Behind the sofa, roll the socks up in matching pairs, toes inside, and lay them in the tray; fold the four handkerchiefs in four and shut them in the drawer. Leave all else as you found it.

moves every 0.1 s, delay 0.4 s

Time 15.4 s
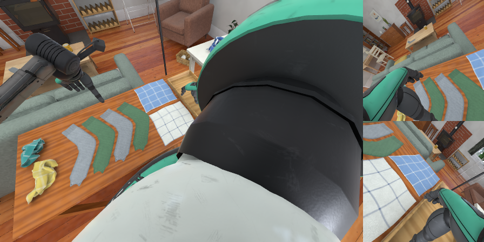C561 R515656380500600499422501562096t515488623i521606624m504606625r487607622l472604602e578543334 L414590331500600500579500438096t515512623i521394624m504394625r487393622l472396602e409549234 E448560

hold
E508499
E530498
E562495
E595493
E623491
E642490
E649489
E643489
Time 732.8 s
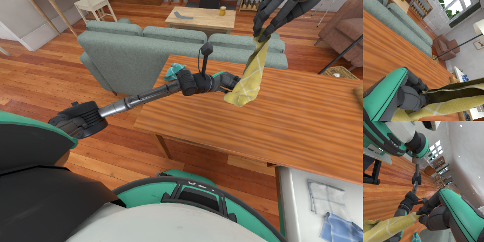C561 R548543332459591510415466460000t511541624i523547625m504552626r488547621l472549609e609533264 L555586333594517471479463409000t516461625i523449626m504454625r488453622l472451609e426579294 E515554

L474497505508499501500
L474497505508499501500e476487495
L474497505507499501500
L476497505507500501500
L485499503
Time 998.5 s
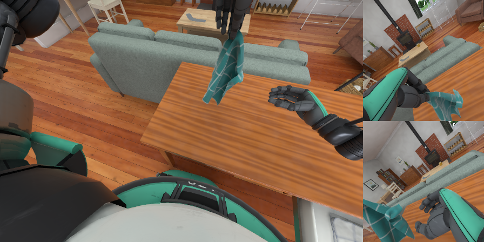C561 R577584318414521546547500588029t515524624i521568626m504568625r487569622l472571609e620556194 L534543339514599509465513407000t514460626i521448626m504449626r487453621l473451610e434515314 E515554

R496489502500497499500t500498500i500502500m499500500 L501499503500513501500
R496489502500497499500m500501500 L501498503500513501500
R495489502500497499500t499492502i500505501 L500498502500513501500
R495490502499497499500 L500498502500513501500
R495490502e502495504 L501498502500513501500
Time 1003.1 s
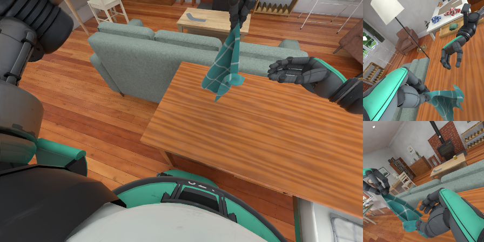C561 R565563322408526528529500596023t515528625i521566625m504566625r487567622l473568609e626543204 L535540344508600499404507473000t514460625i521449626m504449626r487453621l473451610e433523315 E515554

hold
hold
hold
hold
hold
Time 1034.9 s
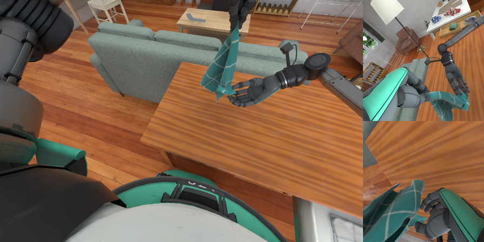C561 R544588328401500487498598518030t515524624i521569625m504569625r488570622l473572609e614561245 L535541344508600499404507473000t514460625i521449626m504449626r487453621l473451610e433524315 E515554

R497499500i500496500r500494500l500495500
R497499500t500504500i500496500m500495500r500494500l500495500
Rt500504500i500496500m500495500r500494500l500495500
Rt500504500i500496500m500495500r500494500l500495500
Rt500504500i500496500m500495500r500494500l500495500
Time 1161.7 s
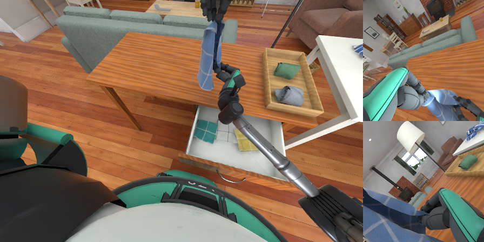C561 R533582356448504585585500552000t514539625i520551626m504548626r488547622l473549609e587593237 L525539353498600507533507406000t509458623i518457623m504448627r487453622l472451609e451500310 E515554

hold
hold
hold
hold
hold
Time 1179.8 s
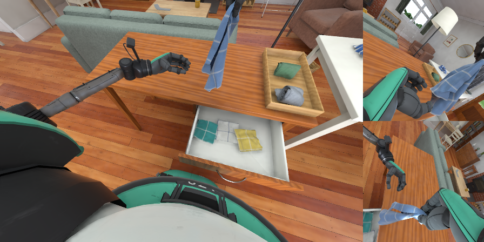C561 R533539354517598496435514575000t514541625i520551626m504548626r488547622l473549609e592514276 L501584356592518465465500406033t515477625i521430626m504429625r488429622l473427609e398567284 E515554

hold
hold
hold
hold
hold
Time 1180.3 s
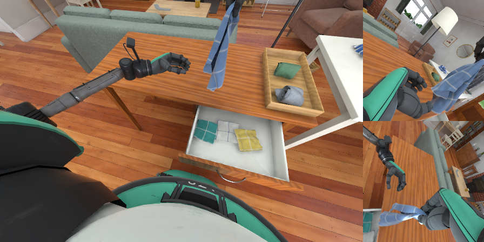C561 R533539354517598496435514575000t514541625i520551626m504548626r488547622l473549609e592514276 L501584356592518465465500406033t515477625i521430626m504429625r488429622l473427609e398567284 E515554

hold
hold
hold
hold
hold
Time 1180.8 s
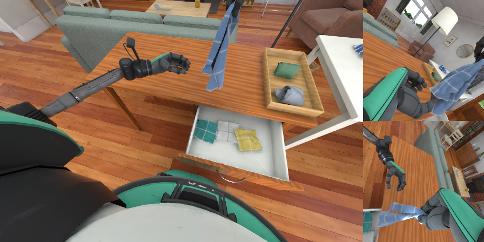C561 R533539354517598496435514575000t514541625i520551626m504548626r488547622l473549609e592514276 L501584356592518465465500406033t515477625i521430626m504429625r488429622l473427609e398567284 E515554

hold
hold
hold
hold
hold
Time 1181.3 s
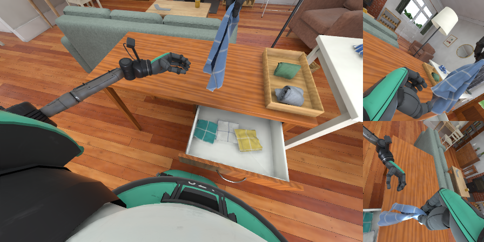C561 R533539354517598496435514575000t514541625i520551626m504548626r488547622l473549609e592514276 L501584356592518465465500406033t515477625i521430626m504429625r488429622l473427609e398567284 E515554

hold
hold
hold
hold
hold
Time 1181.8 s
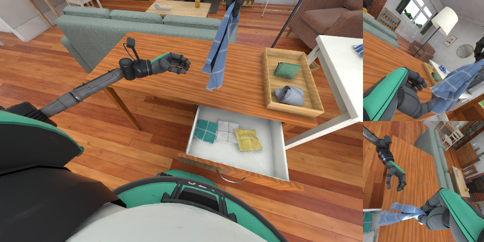C561 R533539354517598496435514575000t514541625i520551626m504548626r488547622l473549609e592514276 L501584356592518465465500406033t515477625i521430626m504429625r488429622l473427609e398567284 E515554

hold
hold
hold
hold
hold
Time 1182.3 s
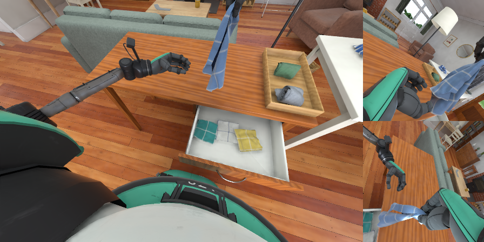C561 R533539354517598496435514575000t514541625i520551626m504548626r488547622l473549609e592514276 L501584356592518465465500406033t515477625i521430626m504429625r488429622l473427609e398567284 E515554

hold
hold
hold
hold
hold
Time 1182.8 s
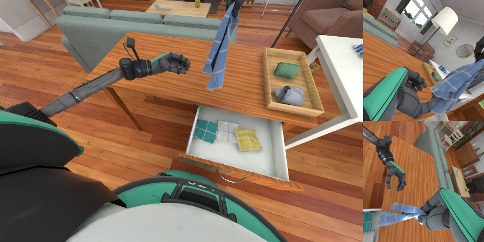C561 R533539354517598496435514575000t514541625i520551626m504548626r488547622l473549609e592514276 L501584356592518465465500406033t515477625i521430626m504429625r488429622l473427609e398567284 E515554

hold
hold
hold
hold
hold
hold
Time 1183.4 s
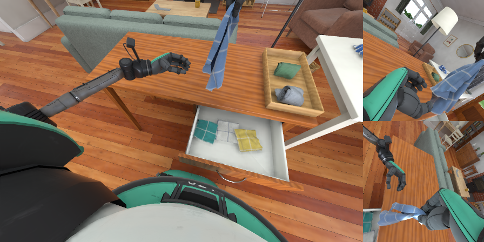C561 R533539354517598496435514575000t514541625i520551626m504548626r488547622l473549609e592514276 L501584356592518465465500406033t515477625i521430626m504429625r488429622l473427609e398567284 E515554

R499500500502501494500
R499500500503502489500e493488501
R498500499503503487500
R498500499503503486500
R499501499502503486500
R499501500502502486500
R499501500503503486500
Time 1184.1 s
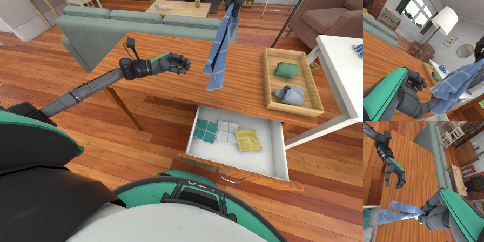C561 R533539354522597497437517576000t514541625i520551626m504548626r488547622l473549609e590512276 L501584356592518465465500406033t515477625i521430626m504429625r488429622l473427609e398567283 E515554

R498501499503503487500
R498501499503503487500
R499501499503503486500
R499501500503502486500
R500502500503502486500e484492503
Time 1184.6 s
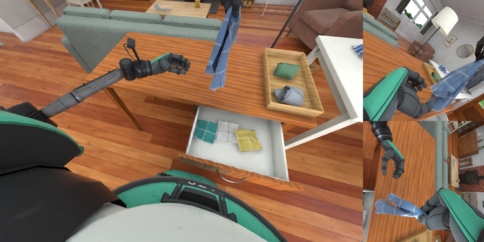C561 R534540354548588500448528580000t514541625i520551626m504548626r488547622l473549609e584507278 L501584357592517465465499406033t515477625i521430626m504429625r488429622l473427609e398568284 E515554

R500502500503503486500
R499501499503503487500
hold
hold
R501499500500500499500
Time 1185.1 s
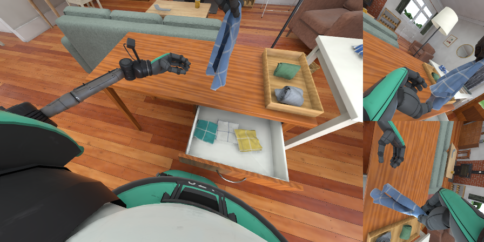C561 R534540354568573502460535585000t514541625i520552626m504548626r488547622l473549609e577503279 L501584357592518465465500406033t515477625i521430626m504429625r488429622l473427609e398567284 E515554

hold
R500500500500500500500
hold
hold
hold
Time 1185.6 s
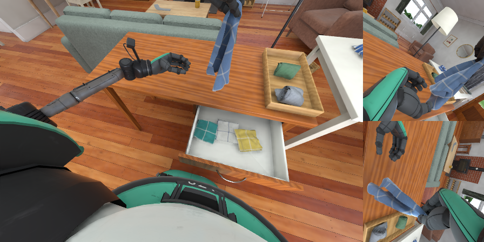C561 R534540354576564502466537587000t514541625i520552626m504548626r488547622l473549609e573501280 L501584357592518465465500406033t515477625i521430626m504429625r488429622l473427609e398567284 E515554

hold
hold
hold
hold
hold
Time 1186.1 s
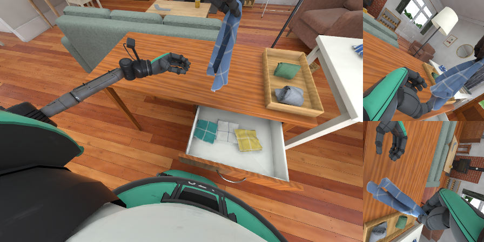C561 R534540354576564502466537587000t514541625i520552626m504548626r488547622l473549609e573501280 L501584356592518465465500406033t515477625i521430626m504429625r488429622l473427609e398567284 E515554

hold
hold
hold
hold
hold
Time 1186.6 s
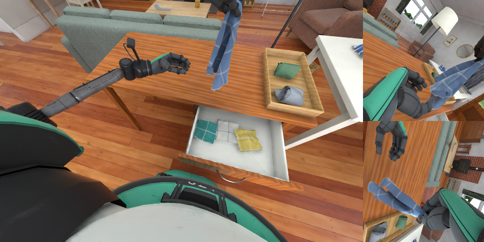C561 R534540354576564502466537587000t514541625i520552626m504548626r488547622l473549609e573501280 L501584356592518465465500406033t515477625i521430626m504429625r488429622l473427609e398567284 E515554

hold
hold
hold
hold
hold
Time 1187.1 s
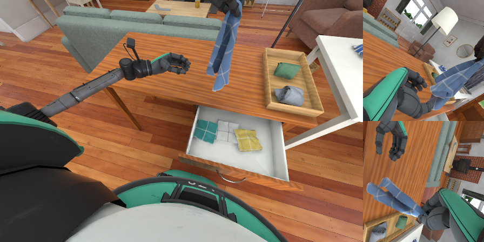C561 R534540354576564502466537587000t514541625i520552626m504548626r488547622l473549609e573501280 L501584356592518465465500406033t515477625i521430626m504429625r488429622l473427609e398567284 E515554

hold
hold
hold
hold
hold
hold
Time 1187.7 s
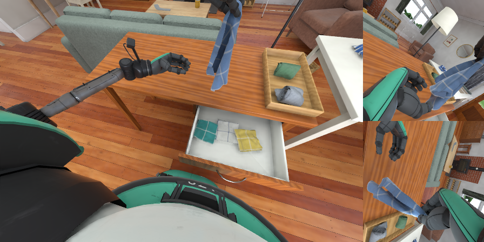C561 R534540354576564502466537587000t514541625i520552626m504548626r488547622l473549609e573501280 L501584356592518465465500406033t515477625i521430626m504429625r488429622l473427609e398567284 E515554

hold
hold
R500500500500501499500 L500499493500494499500t500501500i500498500m500499500r500498500l500498500
R499500500501502499500 L499497486500486498500t500507500i500493500m500493500r500493500l500493500e485503478
R499499499501502499500 L498497483500483498500t500512500i500487500m500488500r500488500l500487500e484503473
R500499499501502499500 L499496483500483497500e486501476
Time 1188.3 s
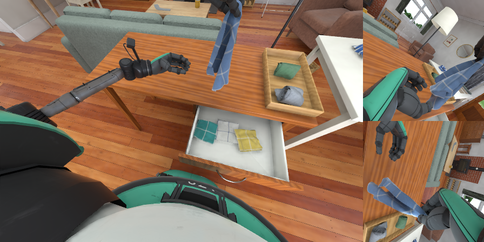C561 R534540354576564502466537587000t514541625i520552626m504548626r488547622l473549609e573501280 L501584356592518465465500406033t515477625i521430626m504429625r488429622l473427609e398567284 E515554

R501499499501503498500 L501496484500483497500l500494500
R500501500501503498500 L502498485500483498500
R500500501502502499500 L502496487500483498500
R500500500502502499500 L503497487500483497500
R500499499501503499500 L504497489500483497500
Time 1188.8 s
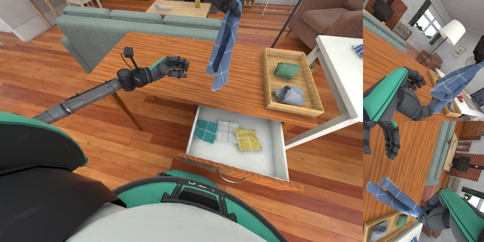C561 R534540354577563501469537588000t514541625i520552626m504548626r488547622l473549609e571501280 L501583352597515483483500401050t515485625i521420626m504420625r488420622l472417609e392567274 E515554

R500499500501503498500 L505497490500483497500
R500500500501502498500 L505497493500483498500
R499500500501502499500 L506497494500483498500
R500500500501502499500 L508497495501483498500
R500500500501502499500 L509497495501483498500
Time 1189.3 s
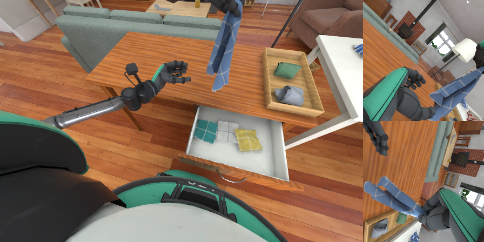C561 R534540354579561498475535590000t515541625i520552626m504548626r488547622l473549609e569501281 L502581345598511518518501402058t515489625i521416626m504417625r488417622l472414609e389566270 E515554

R500500500502502499500 L509497495501483498500
R500500500502502499500 L510497495501482499500
R500500500501502498500 L510497495501482499500
R500500500501502498500 L511497495501483498500
R500500500501502499500 L512498495502483498500e543524496
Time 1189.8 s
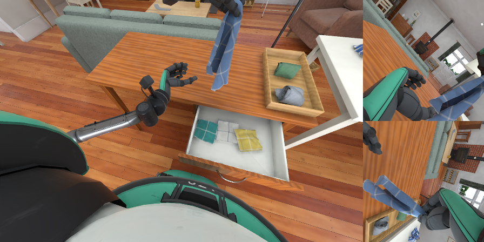C561 R534540354580560496479534592000t515541625i520552626m504548626r488547622l473549609e568501281 L505579343588507548548500412058t515489625i521416626m504417625r488417622l472414609e398579268 E515554

R500499500501502499500 L513498495502483499500e545521498
R500499500502502499500e496497499 L514497496501483499500e547518497
R500500500502502499500 L514497496501482498500e548514497
R500500500501502499500 L514497495501482498500
R500500500501502499500 L514498495501484499500
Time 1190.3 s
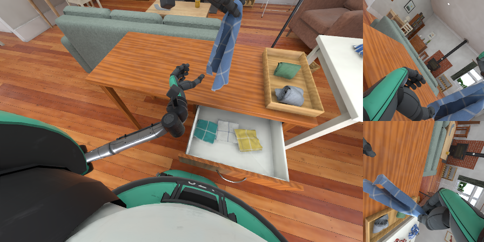C561 R534540354582558495483532593000t515541625i520552626m504548626r488547622l473549609e566501281 L510578341568504573573501432058t515489625i521416626m504417625r488417622l472414609e418595264 E515554

L509498497501490499500
hold
L500500500
hold
hold
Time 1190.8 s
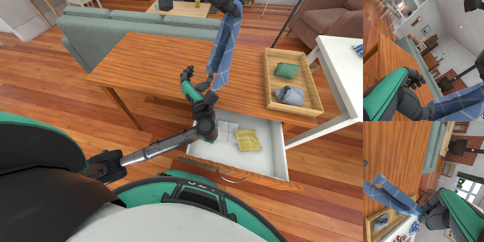C561 R534540354582556493487530595000t515541625i520552626m504548626r488547622l473549609e564501282 L516576340542501591591500458058t515489625i521416626m504417625r488417622l472414609e442602263 E515554

hold
L502500505
L503499509
L503499512
L503499512
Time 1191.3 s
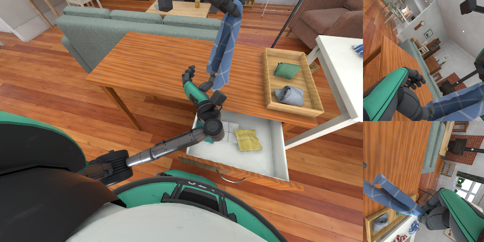C561 R534540354582556493488530595000t515541625i520552626m504548626r488547622l473549609e564501281 L517576339539500592592500461058t515489625i521416626m504417625r488417622l472414609e445602263 E515554

L504499511
L504499511
L504499511
L504499511
L505500512
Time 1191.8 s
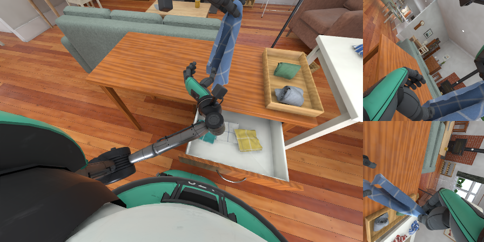C561 R534540354582556493488530595000t515541625i520552626m504548626r488547622l473549609e564501281 L518576344539500592592500461058t515489625i521416626m504417625r488417622l472414609e447601265 E515554

L506500512
L506499511e506497509
L506500509e505497509
L507501505
L509502500
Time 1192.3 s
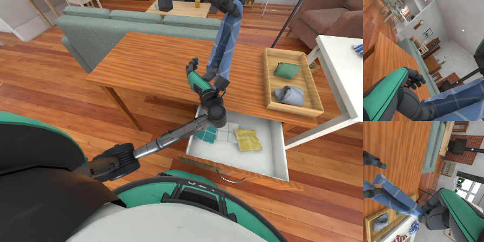C561 R534540354582556493488530595000t515541625i520552626m504548626r488547622l473549609e564501281 L521576351539500592592500461058t515489625i521416626m504417625r488417622l472414609e450600268 E515554

L510504498
L510506497
L507508498
L504509499
L502510500
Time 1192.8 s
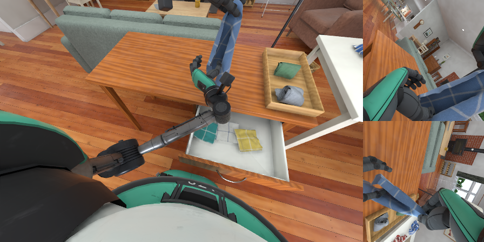C561 R534540354582556493488530595000t515541625i520552626m504548626r488547622l473549609e564500281 L525576354539500592592500461058t515489625i521416626m504417625r488417622l472414609e454599271 E515554

L501511499
L501513499
L501513499
L500509500
hold
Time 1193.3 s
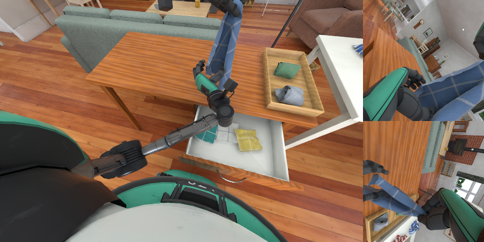C561 R534540354582556493488530595000t515541625i520552626m504548626r488547622l473549609e564500281 L527581353539500592592500461058t515489625i521416626m504417625r488417622l472414609e456599270 E515554

hold
hold
hold
hold
hold
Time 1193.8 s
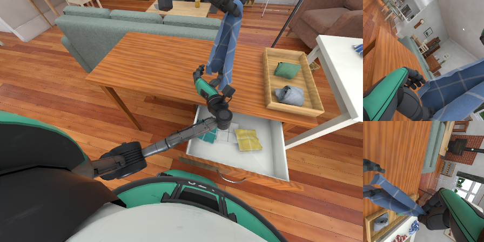C561 R534540354582556493488530595000t515541625i520552626m504548626r488547622l473549609e564500281 L528586353539500592592500461058t515489625i521416626m504417625r488417622l472414609e456599269 E515554

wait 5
Lt500497500i500501500m500502500r500502500l500502500
L499499499t500491500i500506500m500507500r500507500l500508500
Lt500487500i500512500m500512500r500512500l500512500
L499499499t500488500i500511500m500512500r500512500l500512500
L499499500t500489500i500513500m500512500r500513500l500512500
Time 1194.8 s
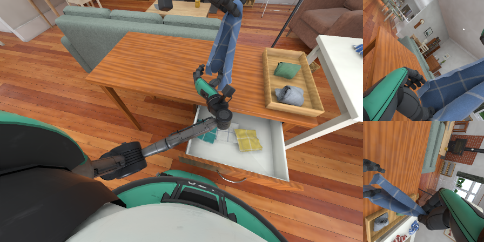C561 R534540354582556493488530595000t515541625i520552626m504548626r488547622l473549609e564500281 L527586353539500592592500460058t515489625i521416626m504417625r488417622l472414609e456599269 E515554

L498499500t500499500i500503500m500501500r500506500l500506500
Lt500493498i500506499m500502499r500506500l500506500
L499499499t501484495i500510497m500505498r500505500l500505500
L499499499t501479494i499513497m500508498
L499499499
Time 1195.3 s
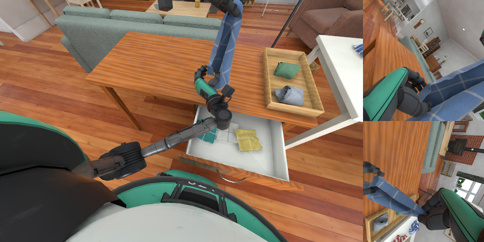C561 R534540354582556493488530595000t515541625i520552626m504548626r488547622l473549609e564500281 L527585353540500592592500460030t515475625i521429626m504431625r488431622l472429609e456599269 E515554

L499499499m500503500r500502500l500502500
L499499499t501496499i500504499m500503500r500503500l500503500
L498499500m500503500
Lt501498500i500504499r500503500l500503500
L499500499t500501501i500502500m500501501r500503500
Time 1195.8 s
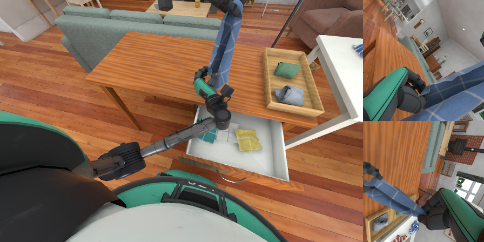C561 R534540354582556493488530595000t515541625i520552626m504548626r488547622l473549609e564500281 L526585353540500592592500460001t516456620i520443623m504438623r488439622l472437609e455600268 E515554

L499500499t500504502i500501500m500500501l500502500
Lt500505502i500500501r500502500l500502500
Lt500505503r500502500l500502500
Lt500505502i500499501
Ll500502500
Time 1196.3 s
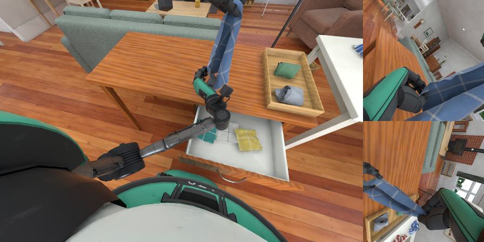C561 R534540354582556493488530595000t515541625i520552626m504548626r488547622l473549609e564500281 L526585352540500592592500460000t516456621i521443624m504441624r488443622l472441609e454600268 E515554

Lm500500501r500502499
hold
L500499499t500501500r500501500
L499499497t500502500i500499500m500499500r500498500l500498500
L498498494t499504501i500497501m500498500r500494500l500494500
L497498493t500504501i500496501m500497500r500492500l500493500e495500500
L497498493r500493500l500493500
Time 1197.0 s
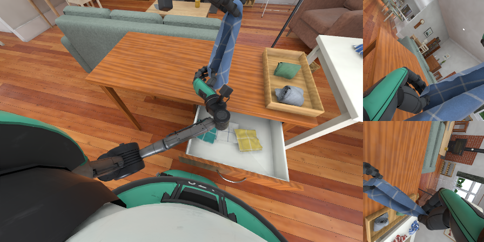C561 R534540354582556493488530595000t515541625i520552626m504548626r488547622l473549609e564500281 L526585352539500592592500461007t516464624i521442625m504441625r488446621l472444609e454600268 E515554

L498498493t500502500
L498499493i500499500m500499500r500498500
L498499496
hold
L500499500
